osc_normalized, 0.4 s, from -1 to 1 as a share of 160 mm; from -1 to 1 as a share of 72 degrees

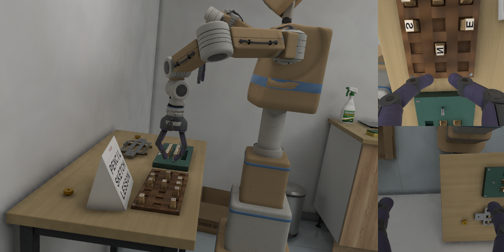R 354 -204 308, 0 0 -100, 0 100 0, 126, tips 0 -74 146, 0 74 147. L 365 331 79, 0 0 -100, 100 8 0, 19, tips 0 18 145, 0 -18 146. Base. Camera 169 1370 443, 13 -96 -23, -98 -16 11

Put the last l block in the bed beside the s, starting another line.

[-0.003, 0.006, 0.002, 0.000, 0.000, 0.000, -1.00, 0.000, 0.000, 0.000, 0.000, 0.000, 0.000, -0.048, 0.576, -0.130, 0.000, 0.000, 0.000, 0.67, 0.000, 0.007, 0.003, 0.000, 0.000, 0.000, 0.000, 0.000, 0.000]
